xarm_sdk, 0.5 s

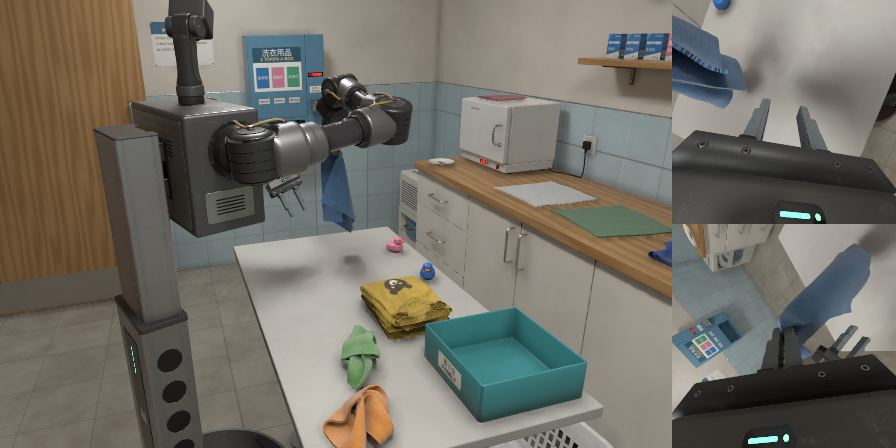R 563 124 1183, 44 55 -71, -53 -48 -70, 4. L 448 189 988, 17 -53 -83, -94 16 -29, 38. Base. Camera -433 -1229 1533, 56 76 -34, 80 -60 -2
right.set_servo_cartesian([562.5, 124.1, 1182.6, -135.1, 4.5, -43.2])
right.set_gripper_position(31)
left.set_servo_cartesian([448.4, 188.8, 987.5, -160.7, -28.3, -108.8])
left.set_gripper_position(296)
base.move(0.0, 0.0, 0.0)

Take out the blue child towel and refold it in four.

right.set_servo_cartesian([562.6, 124.4, 1183.2, -135.0, 4.6, -43.3])
right.set_gripper_position(0)
left.set_servo_cartesian([461.2, 179.1, 1006.1, -158.5, -41.1, -93.2])
left.set_gripper_position(292)
